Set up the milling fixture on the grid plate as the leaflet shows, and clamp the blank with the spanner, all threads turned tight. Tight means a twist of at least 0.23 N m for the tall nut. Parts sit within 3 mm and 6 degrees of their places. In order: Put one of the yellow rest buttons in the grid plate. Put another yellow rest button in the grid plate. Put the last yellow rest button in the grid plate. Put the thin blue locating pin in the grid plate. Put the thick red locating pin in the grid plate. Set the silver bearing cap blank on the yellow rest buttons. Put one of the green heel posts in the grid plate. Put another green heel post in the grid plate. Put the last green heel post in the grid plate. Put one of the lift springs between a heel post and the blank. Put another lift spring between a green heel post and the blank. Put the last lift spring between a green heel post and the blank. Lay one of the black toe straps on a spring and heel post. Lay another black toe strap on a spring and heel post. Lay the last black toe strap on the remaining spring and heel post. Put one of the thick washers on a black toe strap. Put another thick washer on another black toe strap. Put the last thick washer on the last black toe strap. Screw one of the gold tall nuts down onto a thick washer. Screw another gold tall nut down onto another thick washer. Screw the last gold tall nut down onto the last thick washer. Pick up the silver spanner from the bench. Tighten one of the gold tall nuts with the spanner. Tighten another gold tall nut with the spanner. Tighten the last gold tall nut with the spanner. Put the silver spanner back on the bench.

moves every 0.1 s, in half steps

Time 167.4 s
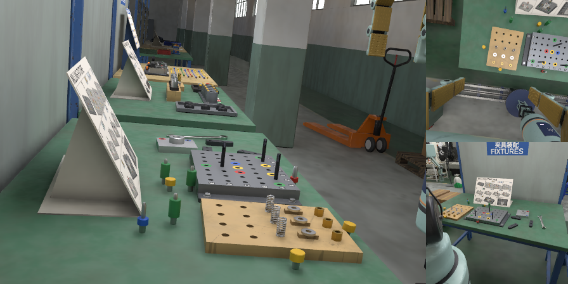C513 R582508472500600500490500600176e647357545

hold
R492494492
R475484479500500500460
R454482460500500500460
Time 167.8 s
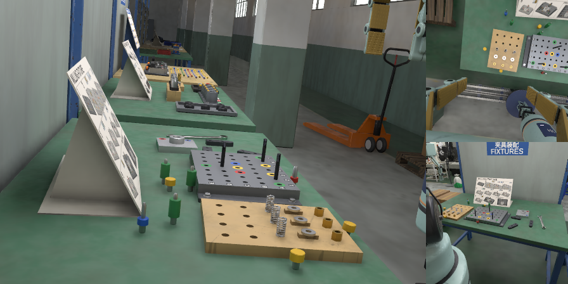C513 R578505469500600500490500600160e646358544

R435486443500500500460
R424496434500500500460
R420502432500500500460
R424516434498500502460
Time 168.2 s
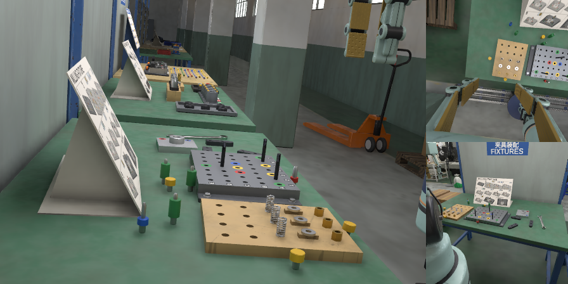C513 R564504457501600501490499600110e635367533

R429536438498500502460
R437560447498500502460
R450580457496500504460
R464592468496500504464
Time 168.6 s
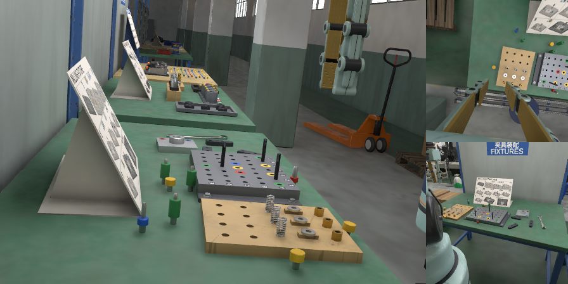C513 R550518444502600502490499600045e622380521

R473596475
R477602481
R483602487
R489604489
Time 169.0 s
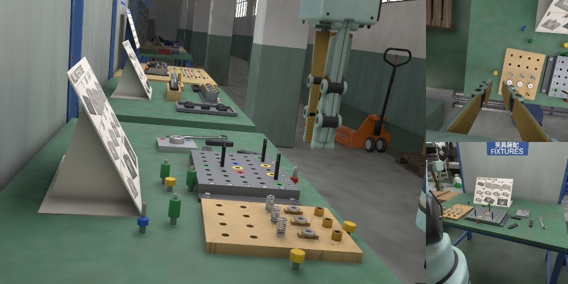C513 R545540440502600502490499600031e614392513

R492606492
R494606494
R496604496
R498598496
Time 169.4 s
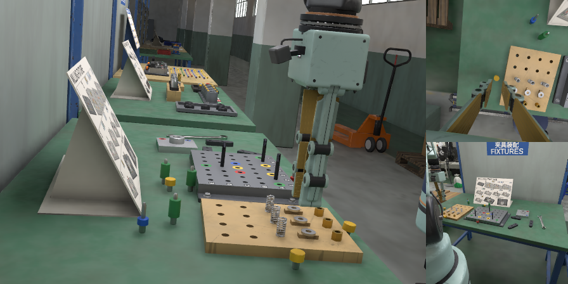C513 R544562439501600501490499600031e607403506

R500594498
R500576500
R500552502
R502528502
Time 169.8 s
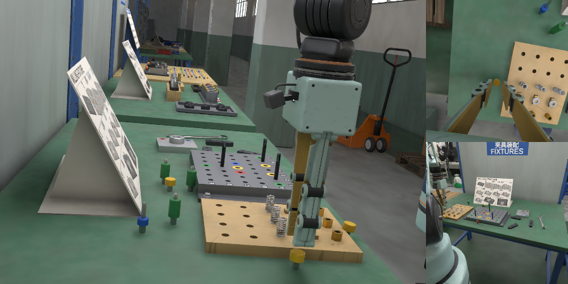C513 R544577439501600501490499600031e603412502

hold
hold
hold
hold
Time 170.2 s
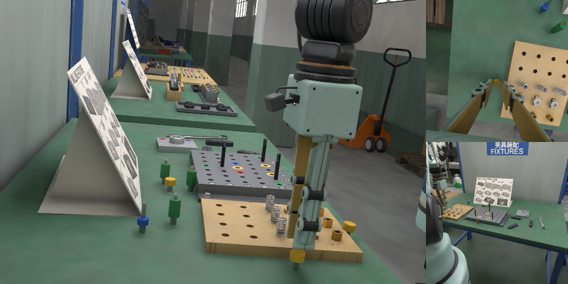C513 R544577439500600500490500600031e603412501

R500504500
R498516498
R498530498
R498532498
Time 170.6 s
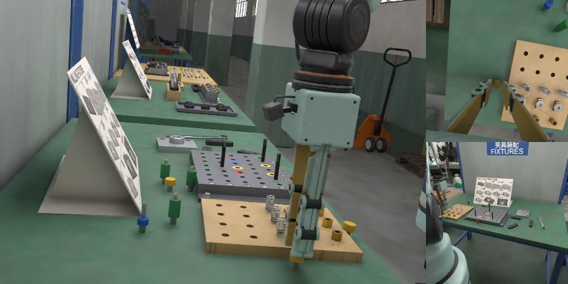C513 R544580439500600500490500600031e602414500

R500522500
R500510500
hold
hold
R500500500500500500490
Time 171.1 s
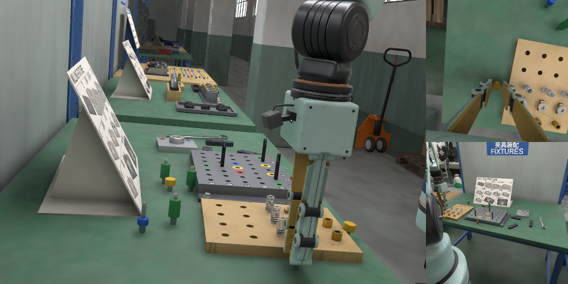C513 R544584439500600500490500600031e601416499

hold
hold
hold
R500500500498500500496
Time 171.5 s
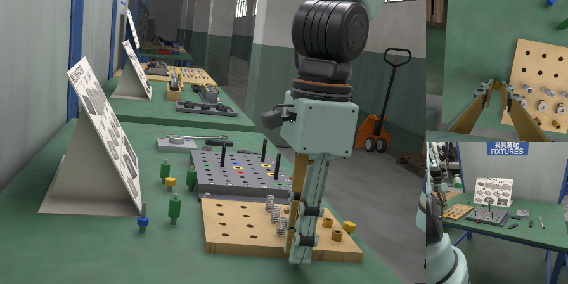C513 R544584439500600500490500600023e601416499

hold
hold
R500474500
R500448504
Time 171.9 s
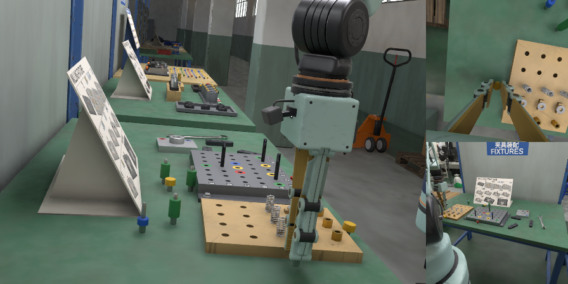C513 R544580439500600499490501600022e602415500

R499422518
R494416536502500500500
R489420563
R484436583
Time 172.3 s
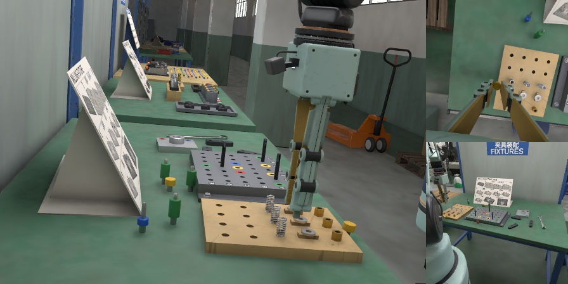C513 R542563449499600499490501599022e606401509

R483456597
R484466605
R482476607
R482484607
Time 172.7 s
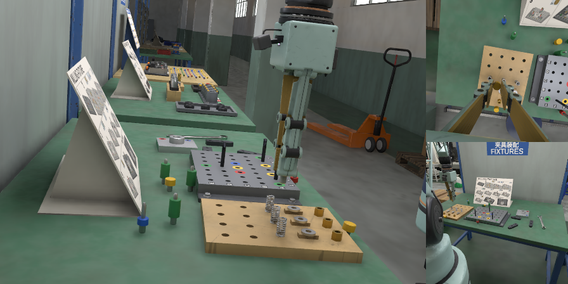C513 R539557468499600498490502599022e605390524

R482488609
R482492611
R482496611
R482500611
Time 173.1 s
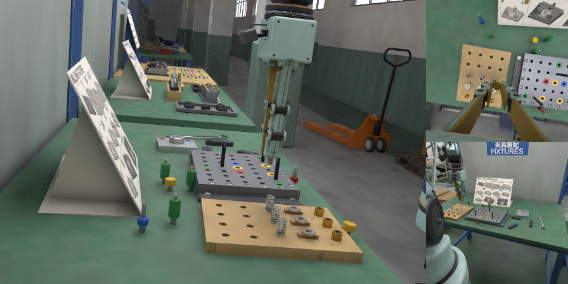C513 R535555495500600498490502599022e603384538

R482500609
R482500609
R482502611
R482502611
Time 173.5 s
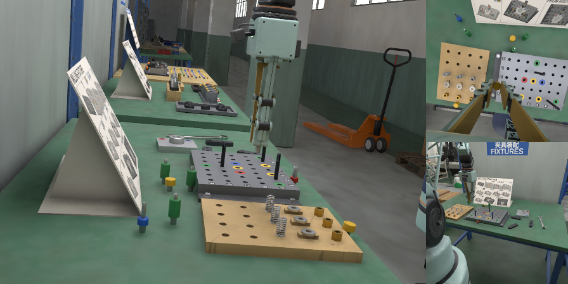C513 R531555516500600499490501599022e600380551

R482502609
R482504609
R482508609
R482512607
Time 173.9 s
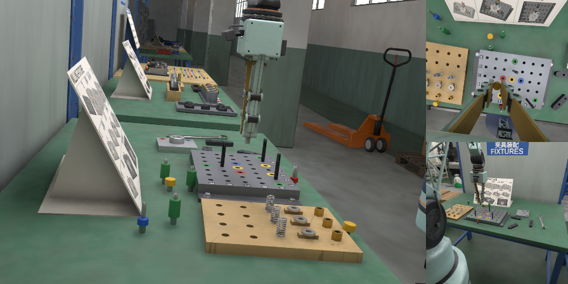C513 R527556542500600498490502599022e596378565

R485528593
R488546575
R492564542
R497570514
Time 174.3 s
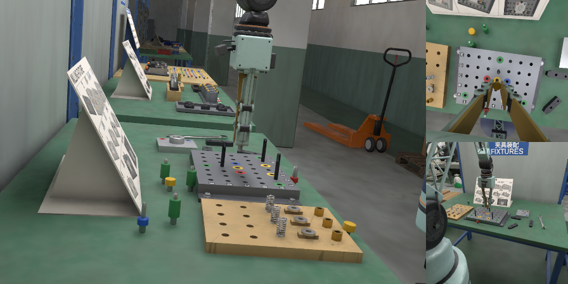C513 R525566556501600499490501600022e589383573

R500560498
R500540498
R502518500
hold
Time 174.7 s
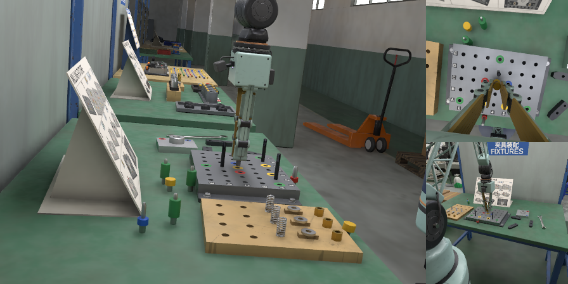C513 R525574556500600500490500600022e584388571

hold
hold
hold
R500502498
R498506498
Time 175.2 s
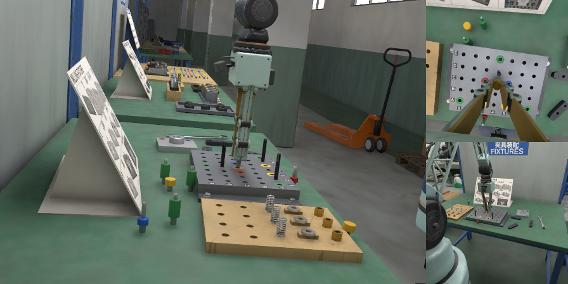C513 R525574556500600500490500600022e584388571

R498510498
R500510500
R500510500
R500510500
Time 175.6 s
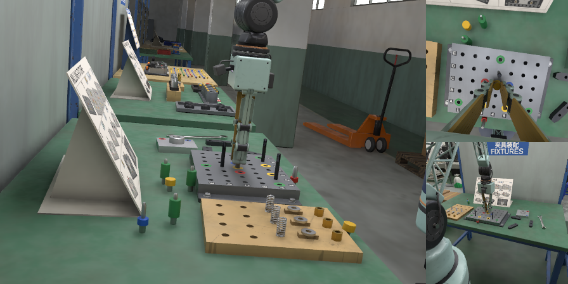C513 R525576555500600500490500600022e582390570

R500510500
R500510500
R500510500
R500510500
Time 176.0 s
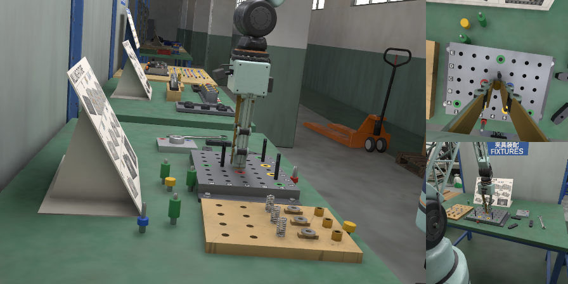C513 R525579555500600500490500600022e581391570

R500506500
hold
R500502500
hold
hold
R500500500
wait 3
R500500500500500500510
R500500500500500500508
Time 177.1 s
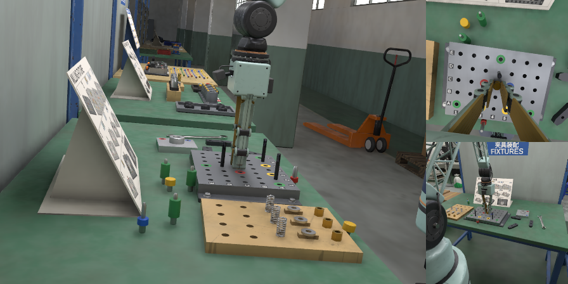C513 R525579555500600500490500600022e581392570

hold
hold
hold
hold
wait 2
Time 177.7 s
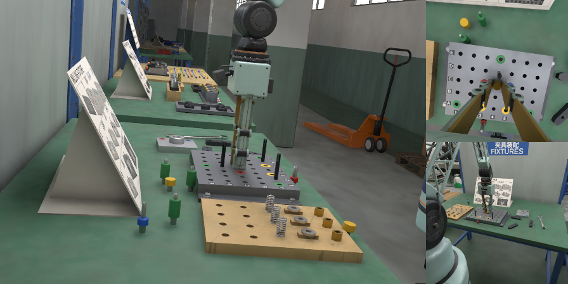C513 R525579555500600500490500600031e581392570

R500478500
R500454500
R500438500
R498438498
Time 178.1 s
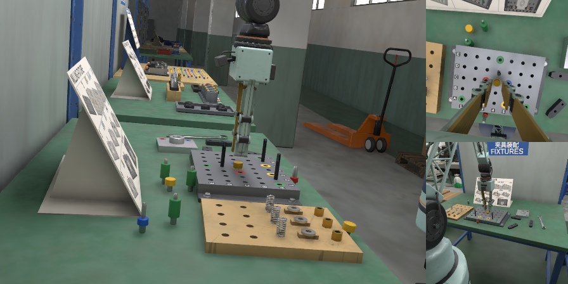C513 R525571555499600500490500600031e586386571

R487440489500504498500
R473448473500510498507
R447470455500520498500
R429486440500528498500
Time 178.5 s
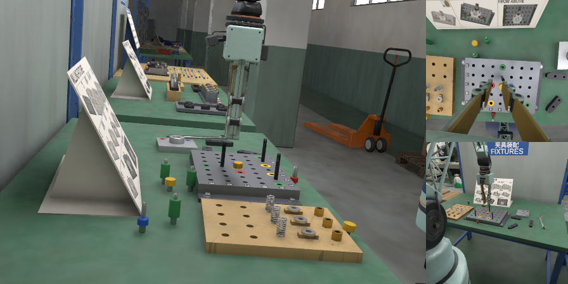C513 R516559548500600500501500600035e589383570

R420496432500530500500
R418500430500530502500
R420506430500530502500
R420516430498530502500
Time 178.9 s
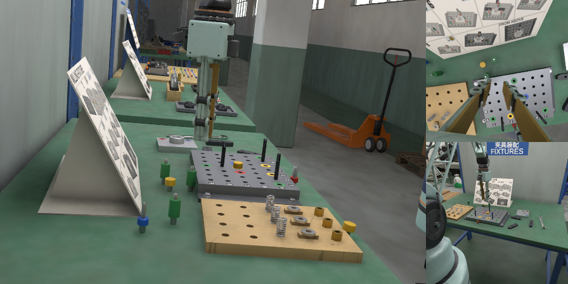C513 R499559533502600501524499597038e581393562

R424528432498530504500
R429542440498526504500
R448562457498518504500
R471572476496510504500
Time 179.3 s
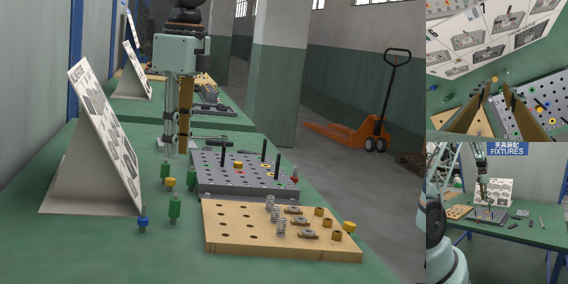C513 R486569522502600501540498592038e571409553

R487562489496506506500
R496544498
R502522500
R502508502
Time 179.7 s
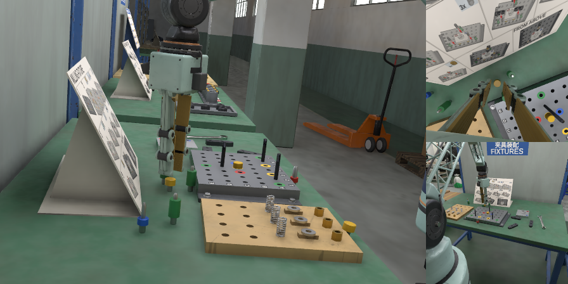C513 R485577521500600500541500591038e568414552

hold
hold
hold
R498516500
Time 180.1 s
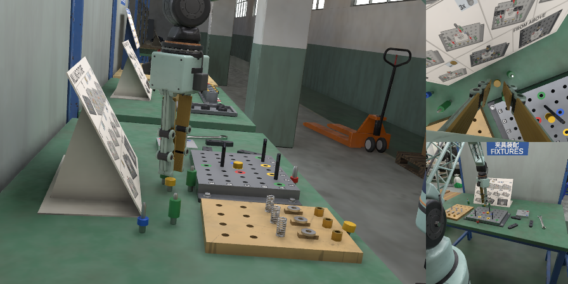C513 R485577521500600500541500591038e568414552

R498532502
R498534502
R500522500
R500510498
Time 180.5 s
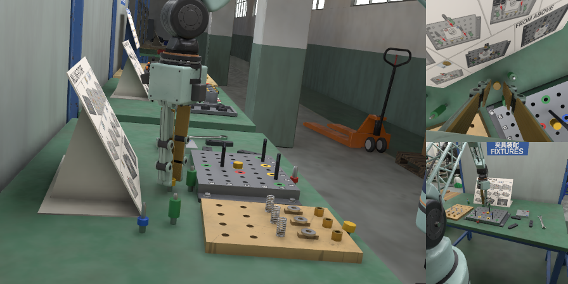C513 R485583522500600500541500591038e566418551

hold
hold
R500498500500500500483
hold
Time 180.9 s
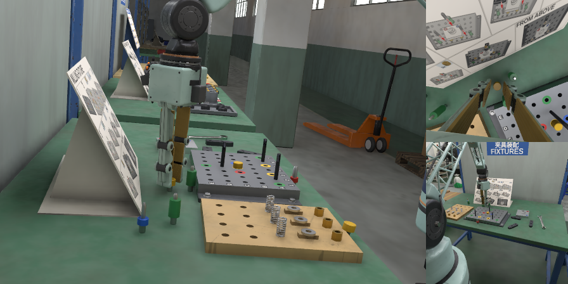C513 R485584521500600500541500591038e566418551

hold
hold
hold
R500502502500500500496
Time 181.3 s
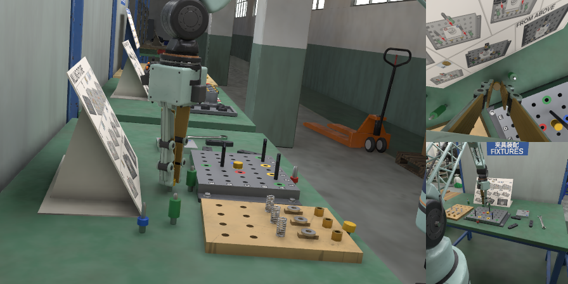C513 R485584521500600500541500591023e566418551

hold
hold
hold
R500478500
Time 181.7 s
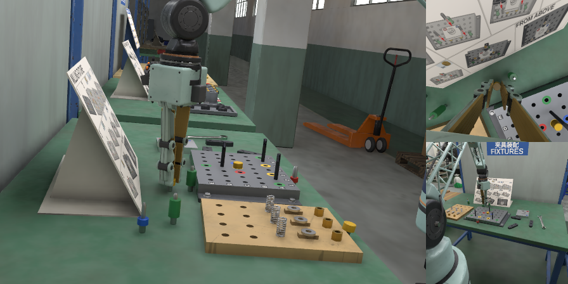C513 R485583522500600500541500591023e566418552

R500454500
R502434500
R502432500
R516426505500504498500
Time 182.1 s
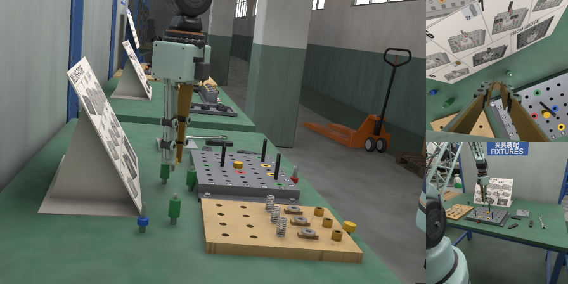C513 R485572522499600500541501591023e570410553

R533422514500512498500
R557434525500522498500
R576452534502528498500
R590470539502532496500
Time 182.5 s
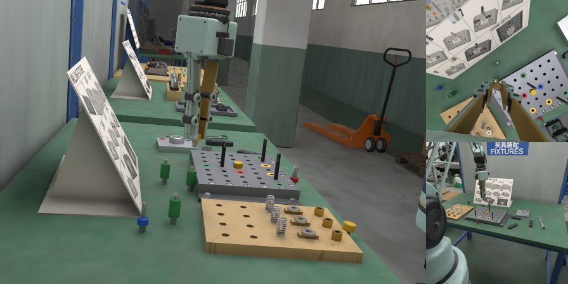C513 R499557528498600499557502582023e581395558

R594480539502534496500
R596492541502536494500
R598496541502536494500
R596500541502536494500
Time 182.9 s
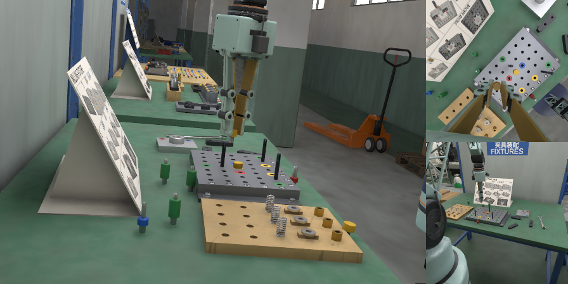C513 R518555535498600499575502566023e593382563

R596502541502536496500
R596506541502536496500
R592512539500534496500
R576534532500528494500
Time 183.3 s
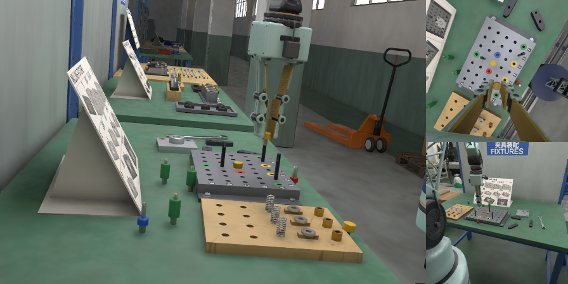C513 R538556544498600499590502544023e602374567

R553554523502520494500
R527568513
R508564506502502498500
R500552500
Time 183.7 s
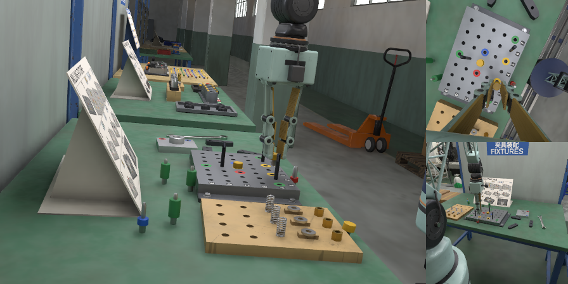C513 R546571548501600500593499536023e596379565

R500534500
R500514500
R500504500
hold
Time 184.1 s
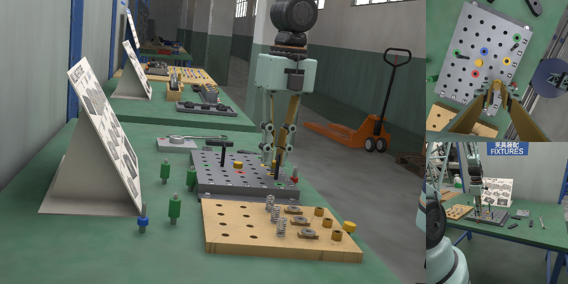C513 R546574547500600500593500536023e592382564

hold
R500502500
R500506502
R500510502
R500510500
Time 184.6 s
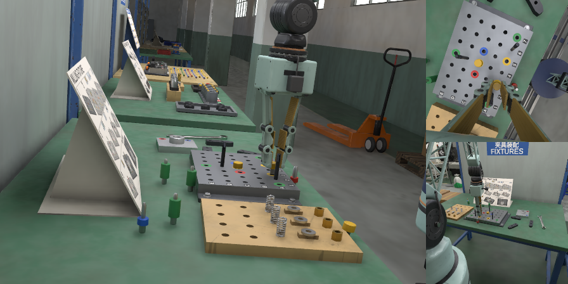C513 R546575548500600500593500536023e591383563

R500510500
R500508500
R500508500
R500510500
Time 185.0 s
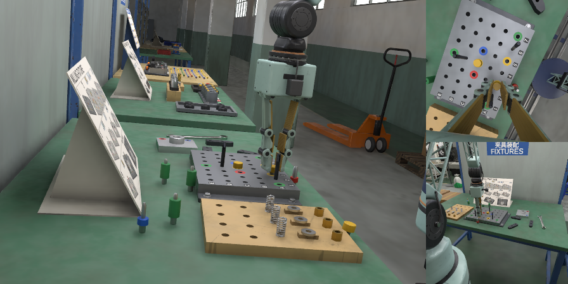C513 R546577548500600500593500536023e590384563

R500510500
R500510500
R502508500
R500504500
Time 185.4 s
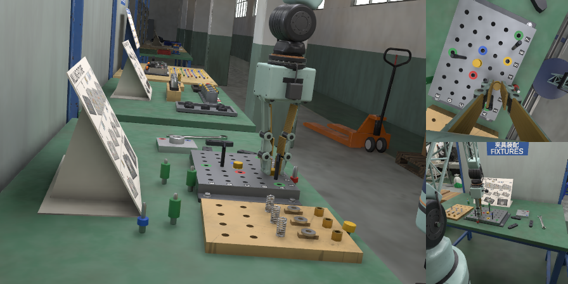C513 R546579548500600500593500536023e589386563

R500500500
hold
hold
hold
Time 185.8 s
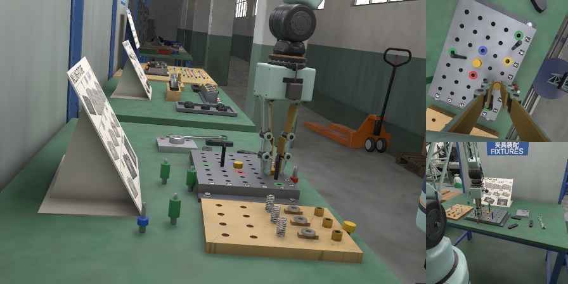C513 R546579548500600500593500536023e589386563

hold
hold
R500500500500500500510
R500500500500500500508
hold
